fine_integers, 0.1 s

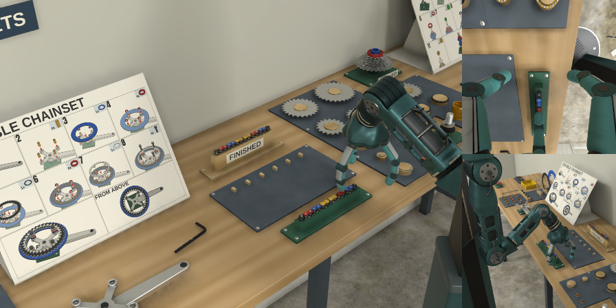R 281 193 56, 0 0 -100, -97 -24 0, 106, tips 0 -61 153, 53 31 153, -53 31 153. Base. Camera -808 364 843, 82 9 -56, 9 -100 -3
28096,19297,5644,-24727,19354,45,10556,0,-6106,15283,5299,3059,15258,-5283,3050,15341,0,0,0

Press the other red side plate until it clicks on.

28150,19280,4412,-24720,19355,-6,10621,0,-6118,15281,5326,3082,15256,-5320,3072,15265,3,0,-1
